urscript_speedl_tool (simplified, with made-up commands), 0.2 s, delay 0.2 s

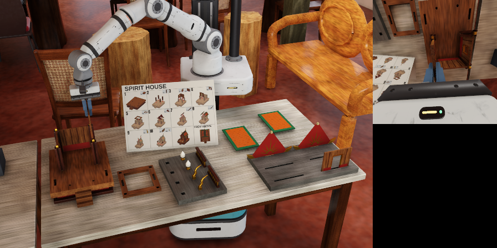R -410 837 1470, 0 100 0, -96 0 -27, 5. Base. Camera 1105, -1 52 85, 100 2 0

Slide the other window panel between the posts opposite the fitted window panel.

speedl(in_tool([0.002, 0.002, 0.030, 0.00, 0.00, 0.00]), a=5)
rq_move(255)
set_base([0.000, 0.000, 0.00])
